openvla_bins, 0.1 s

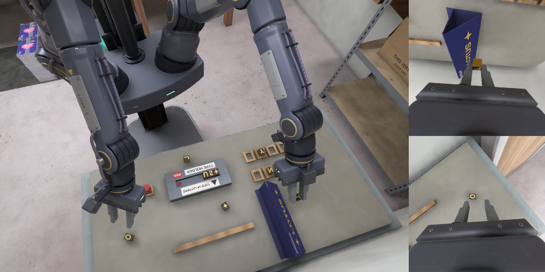R -217 222 591, -15 85 51, -96 -25 14, 36. L 250 161 598, 17 86 47, 96 -26 13, 20. Base. Camera 723, 0 -48 -88

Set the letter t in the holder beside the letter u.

130 131 131 128 128 128 83 120 123 125 129 135 141 0 128 128 128
